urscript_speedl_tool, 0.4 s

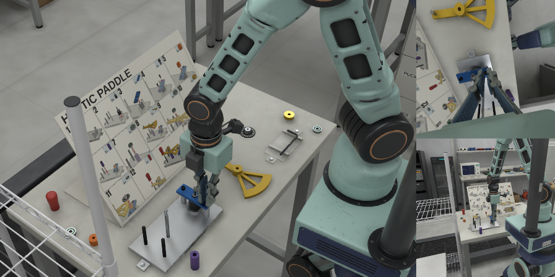R -4 926 785, 0 100 0, 81 0 -58, 8. Base. Camera 1008, 0 69 72, 100 0 0

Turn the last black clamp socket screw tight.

speedl(in_tool([-0.001, 0.001, -0.001, 0.00, 0.01, 2.12]), a=5)
rq_move(255)
set_base([0.000, 0.000, 0.000])
